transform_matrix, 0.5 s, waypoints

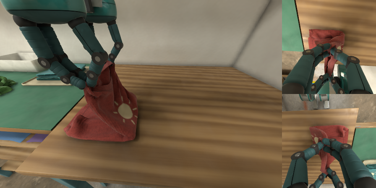R 344 141 173, 0 0 -100, -4 100 0, 0, tips 0 -22 144, 12 -9 142, -12 -9 142. L 462 136 176, -1 0 -100, 5 -100 0, 0, tips 0 11 146, 12 -4 147, -12 -4 147. Base. Head 6 36. Camera 195 9 255, 81 8 -58, 10 -100 0
right matrix: -0.999 -0.042 0.000 0.344 -0.042 0.999 0.004 0.141 0.000 0.004 -1.000 0.173; gripper: 0.000; thumb: 0.000 -0.022 0.144; index: 0.012 -0.009 0.142; middle: -0.012 -0.009 0.142
left matrix: 0.999 0.046 -0.006 0.462 0.047 -0.999 0.003 0.136 -0.006 -0.003 -1.000 0.176; gripper: 0.000; thumb: 0.000 0.011 0.146; index: 0.012 -0.004 0.147; middle: -0.012 -0.004 0.147
base: 0.000 0.000 0.000
head: 0.099 0.621

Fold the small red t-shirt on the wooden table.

right matrix: -0.999 -0.042 0.000 0.342 -0.042 0.999 0.004 0.145 0.000 0.004 -1.000 0.170; thumb: 0.000 -0.020 0.143
left matrix: 0.999 0.046 -0.006 0.461 0.046 -0.999 0.003 0.139 -0.006 -0.003 -1.000 0.175; gripper: 0.001; thumb: 0.000 -0.018 0.129; index: 0.012 0.019 0.134; middle: -0.012 0.018 0.134
